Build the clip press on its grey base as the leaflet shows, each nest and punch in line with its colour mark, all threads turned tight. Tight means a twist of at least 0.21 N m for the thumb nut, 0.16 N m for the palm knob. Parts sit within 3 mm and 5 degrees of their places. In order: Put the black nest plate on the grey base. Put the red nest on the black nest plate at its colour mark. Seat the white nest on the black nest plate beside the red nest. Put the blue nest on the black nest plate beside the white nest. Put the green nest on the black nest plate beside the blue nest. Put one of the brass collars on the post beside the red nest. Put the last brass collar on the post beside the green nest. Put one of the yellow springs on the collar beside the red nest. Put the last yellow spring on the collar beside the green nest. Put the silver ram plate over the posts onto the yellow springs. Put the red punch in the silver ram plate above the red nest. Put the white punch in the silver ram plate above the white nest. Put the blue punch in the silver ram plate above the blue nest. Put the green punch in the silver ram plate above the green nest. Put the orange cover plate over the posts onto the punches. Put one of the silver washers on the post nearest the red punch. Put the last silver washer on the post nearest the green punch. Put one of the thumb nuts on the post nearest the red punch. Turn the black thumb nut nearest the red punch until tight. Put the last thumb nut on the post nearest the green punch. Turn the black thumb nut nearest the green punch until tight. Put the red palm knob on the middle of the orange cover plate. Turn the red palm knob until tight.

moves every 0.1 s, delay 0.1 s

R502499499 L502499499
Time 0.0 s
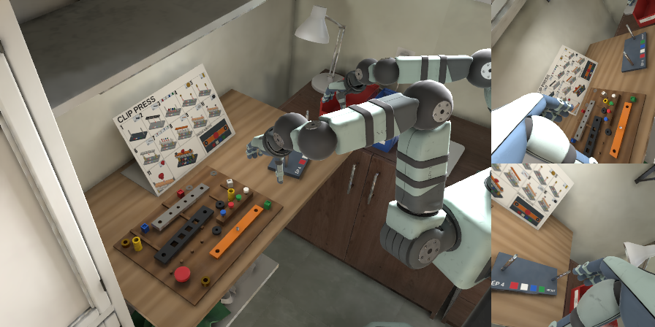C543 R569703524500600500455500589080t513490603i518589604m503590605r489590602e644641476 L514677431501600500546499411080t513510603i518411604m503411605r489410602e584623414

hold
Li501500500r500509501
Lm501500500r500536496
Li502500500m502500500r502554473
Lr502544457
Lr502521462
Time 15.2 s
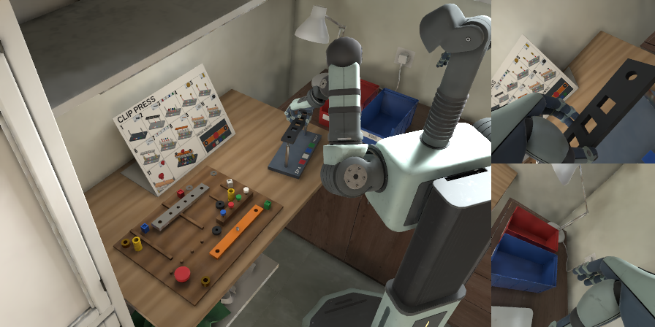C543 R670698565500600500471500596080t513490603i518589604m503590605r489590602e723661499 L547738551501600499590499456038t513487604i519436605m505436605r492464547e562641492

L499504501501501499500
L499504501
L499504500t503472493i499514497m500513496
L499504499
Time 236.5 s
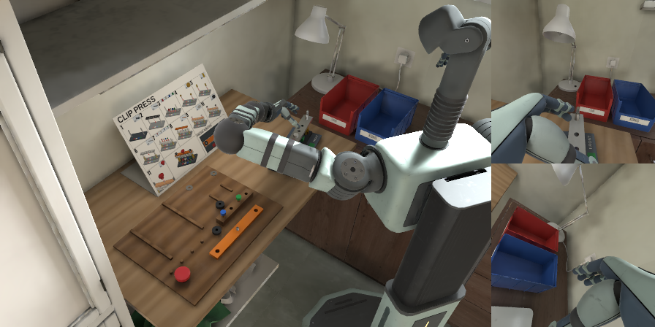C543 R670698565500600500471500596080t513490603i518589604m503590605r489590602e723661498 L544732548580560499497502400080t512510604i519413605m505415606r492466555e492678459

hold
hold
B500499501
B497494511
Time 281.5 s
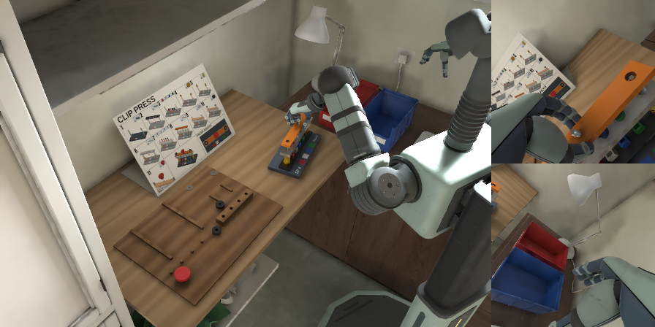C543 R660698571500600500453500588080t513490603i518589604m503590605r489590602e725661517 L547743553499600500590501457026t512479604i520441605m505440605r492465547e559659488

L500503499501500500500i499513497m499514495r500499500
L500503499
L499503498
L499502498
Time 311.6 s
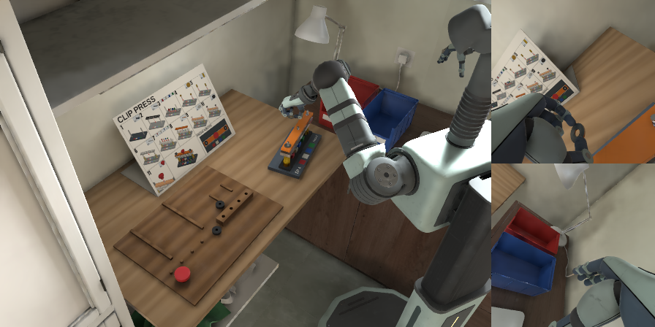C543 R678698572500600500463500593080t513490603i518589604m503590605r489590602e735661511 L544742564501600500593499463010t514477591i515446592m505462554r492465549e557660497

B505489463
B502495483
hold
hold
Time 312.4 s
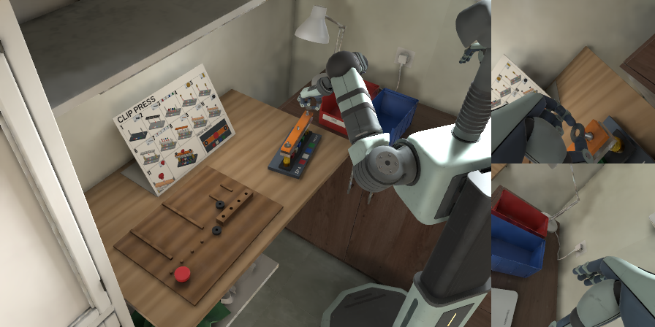C543 R692698571500600500471500596080t513490603i518589604m503590605r489590602e745661504 L558742575501600500589499455010t514477591i515446592m505462554r492465549e567660509

hold
hold
hold
hold
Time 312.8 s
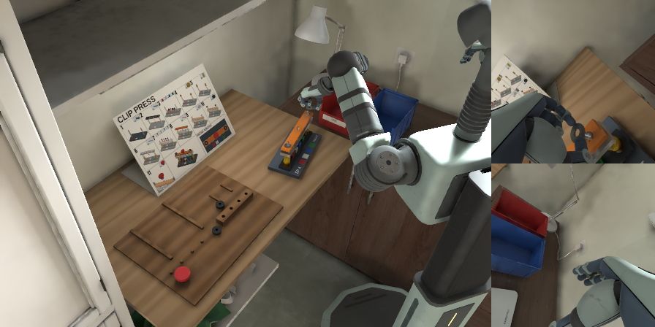C543 R692698571500600500471500596080t513490603i518589604m503590605r489590602e745661504 L558741574501600500589499455010t514477591i515446592m505462554r492465549e567660509

L499500499
L497501498
L495502497
L495503497
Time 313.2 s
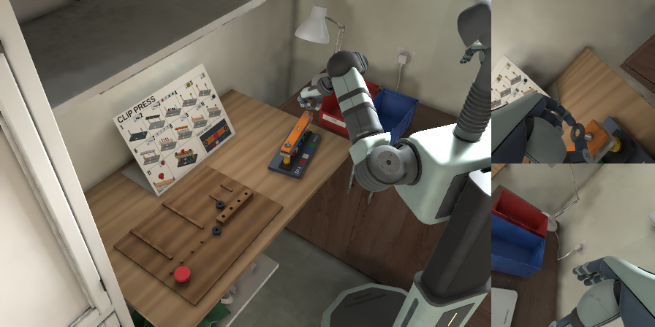C543 R692698571500600500471500596080t513490603i518589604m503590605r489590602e745661504 L558742575500600500589500455010t514477591i515446592m505462554r492465549e567660509

L497504498
L499504498
L500503499
L500502499
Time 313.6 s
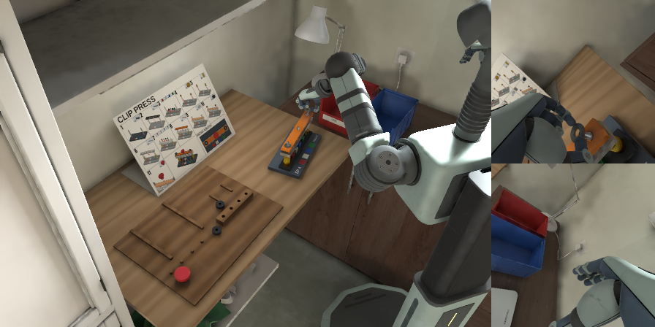C543 R692698571500600500471500596080t513490603i518589604m503590605r489590602e745661504 L557744574501600500589499455010t514477591i515446592m505462554r492465549e566661509

L499502499
L499502498
L499502498
L499502498
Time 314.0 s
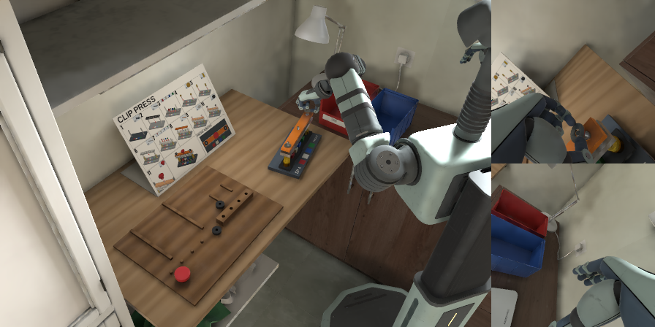C543 R692698571500600500471500596080t513490603i518589604m503590605r489590602e745661504 L557745574501600500589499455010t514477591i515446592m505462554r492465549e566661509

hold
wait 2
L499501499
L499503499
L500504498
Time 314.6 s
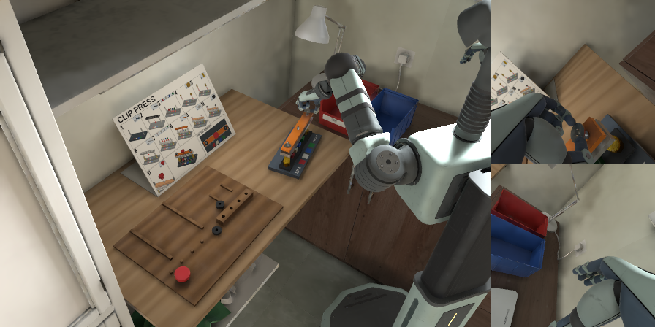C543 R692698571500600500471500596080t513490603i518589604m503590605r489590602e745661504 L557746574501600500589499455010t514477591i515446592m505462554r492465549e566662509

L500505498
L500505499
L499504499
L499502499t500498499i500503499
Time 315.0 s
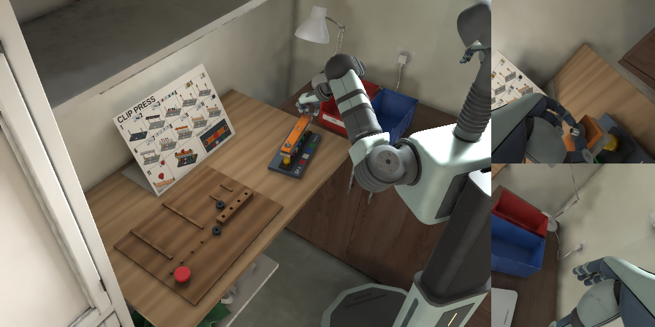C543 R692698571500600500471500596080t513490603i518589604m503590605r489590602e745661504 L557748574500600500589499455010t514477591i515446592m505462554r492465549e566663510

L500501498t500499500i500501500
Lt500501500i500499500
hold
Lt500502500i500498500
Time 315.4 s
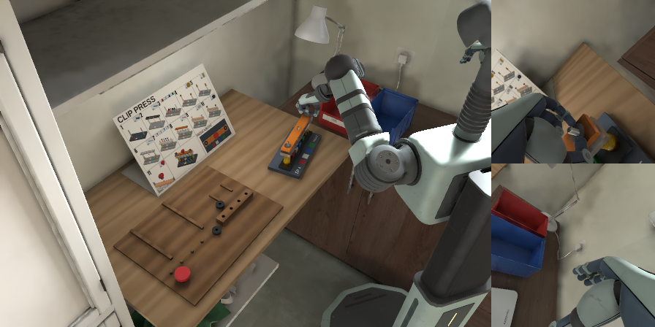C543 R692698571500600500471500596080t513490603i518589604m503590605r489590602e745661504 L557749574500600500589499455011t514478591i515445592m505462554r492465549e566663510

Lt499504500i499495500m500501503r500501503
Lt499506500i499493500m500500505r500501504
Lm500500505r500501505
Lm500500505r500500504
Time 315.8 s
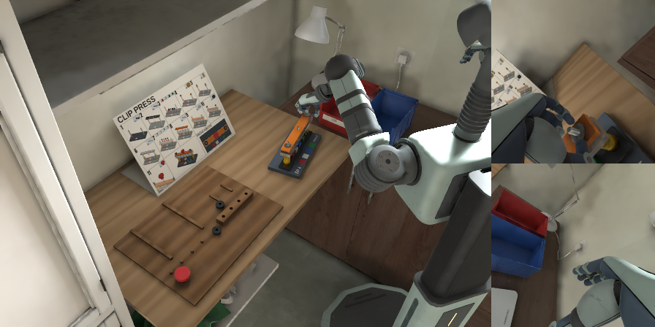C543 R692698571500600500471500596080t513490603i518589604m503590605r489590602e745661504 L557749574500600500589499455017t513482591i514441592m505463556r492466551e566663510

Lm500501504
hold
hold
L499492499
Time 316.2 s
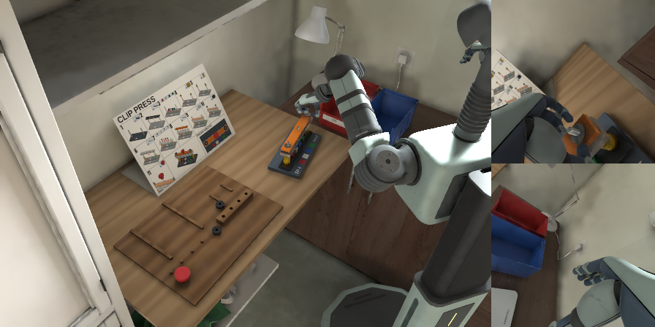C543 R692698571500600500471500596080t513490603i518589604m503590605r489590602e745661504 L557749574500600500589499455021t513484591i514438592m505464562r492466555e566663510

L499483499
L499470498
L499463498
L499466498
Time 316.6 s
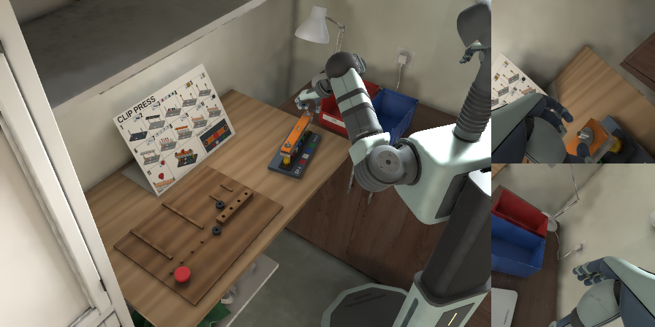C543 R692698571500600500471500596080t513490603i518589604m503590605r489590602e745661504 L557740574500600500589499455021t513484591i514438592m505464562r492466555e567657507

L500477498
L499489499
L499496499
hold
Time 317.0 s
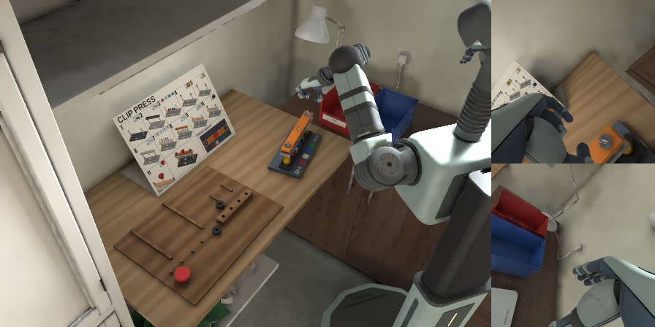C543 R692698571500600500471500596080t513490603i518589604m503590605r489590602e745661504 L557732574501600500589499455021t513484591i514438592m505464562r492466555e567654505

hold
hold
Lt501501503i500497504m500500504
Lt501508510i501488511m499498518
Lt502518513i502479512m499480536
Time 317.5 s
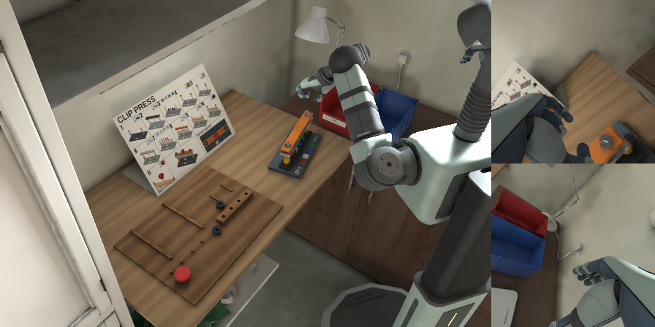C543 R692698571500600500471500596080t513490603i518589604m503590605r489590602e745661504 L557732574501600500589499455022t514485592i514436594m505464565r492466555e567654505

Lt500523509i504478507m500453537
Lt499518503i505489502m501454524
Lt498510499m501466507
Li503498500m501484500
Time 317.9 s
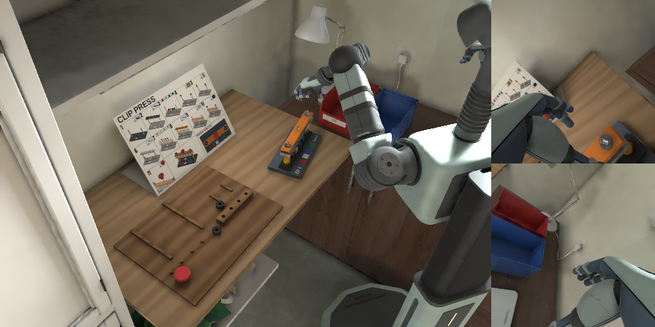C543 R692698571500600500471500596080t513490603i518589604m503590605r489590602e745661504 L557732574501600500589499455079t514508604i518413605m505421606r492466555e567654505

hold
Lm500497500
hold
Lt500499501i500501501m500501500
L498499495500499500500
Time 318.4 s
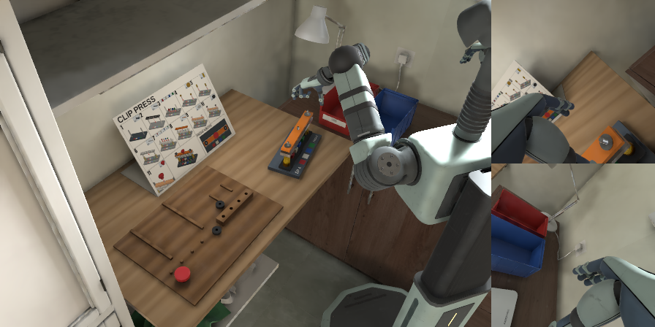C543 R692698571500600500471500596080t513490603i518589604m503590605r489590602e745661504 L557732574501600500589499455080t513511603i520411604m505410605r492466555e567654505

L496499491500498500500t500494501
L492499485500497500500t500495501i500504501m500504500
L490500479500495500500t500493501i500507501m500507500e494491492
L488500475500494500500t500492501m500509500e493489490
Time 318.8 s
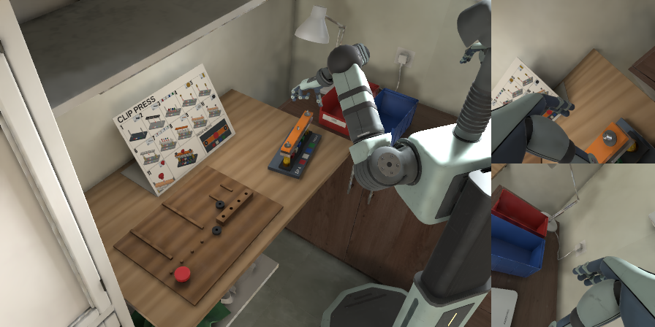C543 R692698571500600500471500596080t513490603i518589604m503590605r489590602e745661504 L556732571500600500591499458080t513507604i520413605m505412605r492466555e565653504

L487499474500493500500t500492500i500506500m500505500e491490489
L487499474501493500500t500494500i500507500m500505500e492490489
L487500474500494500500t500496499i500505500m500506500e495489488
L487500474500494500500t500496499i500504500m500505500e493491489
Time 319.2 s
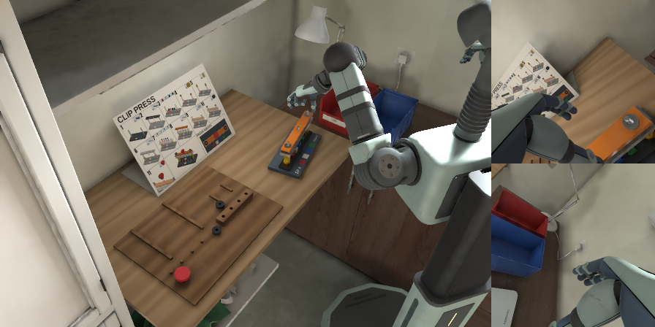C543 R692698571500600500471500596080t513490603i518589604m503590605r489590602e745661504 L551732561500600500594500466063t513497606i520422606m505420605r492466555e562648499

L487499473500493500500t500493499i500505500m500506500e490493489
L487499473500494500500t500498500i500504500m500505500e488494489
L486501472500494499500t500497500i500504500m500505500e490493488
L482503469500495499500t500496500i500504500m500505500e487493485
